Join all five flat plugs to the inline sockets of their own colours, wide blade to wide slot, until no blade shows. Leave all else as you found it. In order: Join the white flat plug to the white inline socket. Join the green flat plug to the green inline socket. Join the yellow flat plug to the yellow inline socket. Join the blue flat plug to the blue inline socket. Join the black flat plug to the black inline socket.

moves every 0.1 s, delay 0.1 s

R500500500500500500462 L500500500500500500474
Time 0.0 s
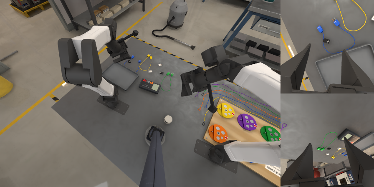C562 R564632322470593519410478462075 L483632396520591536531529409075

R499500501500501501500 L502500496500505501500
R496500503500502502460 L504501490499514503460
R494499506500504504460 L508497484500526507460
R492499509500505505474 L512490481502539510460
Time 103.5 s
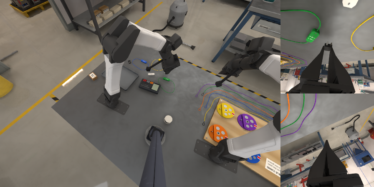C562 R617636358508585552421473556000 L549654374547588499502500600015

L561504476499521499500
L551509481499517499500
L532514486498511501500
L515517491498507503500
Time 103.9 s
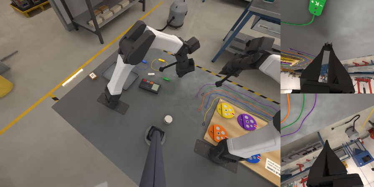C562 R617636358508585552421473556000 L569654368549587490522499598015

L504515494
L500511497498502503500
L499507498
L499504498499501501513
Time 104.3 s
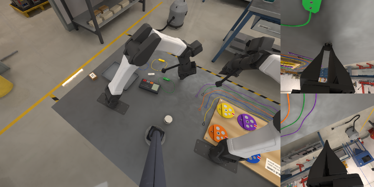C562 R617636358508585552421473556000 L571658367546588487525501597015

L499502498
hold
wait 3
R494500496497503505514 L495500498499499502500
R486501494495507511529 L491497500499496503500
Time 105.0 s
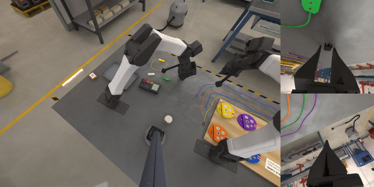C562 R617636358508585552421473556000 L571658367546588487525501597028

R476499495493513518500 L490489507501488502500
R467499497491518525500 L486481516503479500500
R462497500489522529500 L471479526504466500500
R459496503488525531500 L454482533505455501497
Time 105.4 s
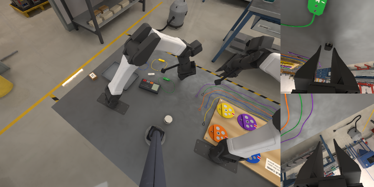C562 R613636358503587548428468562029 L569657367546588490519501598028

R458499505487526531500 L438489536504448501500
R457503505485527530500 L428493537504443501500
R457507504483528529500 L424494538505441500500
R458509504481528528500 L424494538505440498500
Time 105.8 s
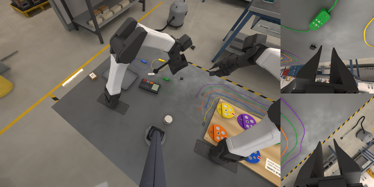C562 R603635361489591541453459578029 L552653375543590511478498598025

R459511505480529527500 L423494538507439497500
R460511506479529526500 L422494537507439495500
R461513507479529524500 L421494536509440494500
R462516509479529523500 L420494536510440493500
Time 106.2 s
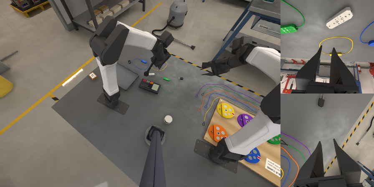C562 R592639363476593529482466592029 L527652385530589535430495571025

R462521508478529521500 L420493536511441492500
R463524508477527519500 L421492536512442492500
R466527506478523516500 L423493534513445492500
R471528504481518512500 L428497531512451494500
